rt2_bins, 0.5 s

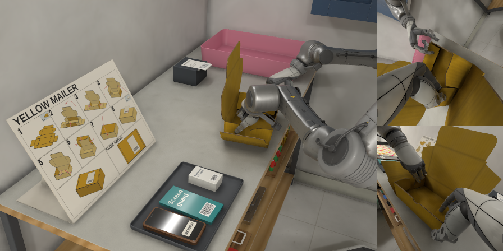R 531 -151 838, -7 30 -95, 88 48 8, 31, tips 13 17 134, 17 82 135, 7 47 80, -11 44 71. L 589 52 831, 50 2 -86, -6 100 0, 0, tips 17 -42 134, 18 -54 135, 7 -49 68, -11 -47 60. Base. Camera 210 1111 1512, 40 -75 -52, -88 -48 2

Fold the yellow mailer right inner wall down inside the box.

0 126 122 129 91 124 163 140 127 124 128 127 136 128 128 128 128 128 128 128 128 129 128 128 128 128 255 128 128 128 128 128 128 128 128 128 128 128 128 128 128 128
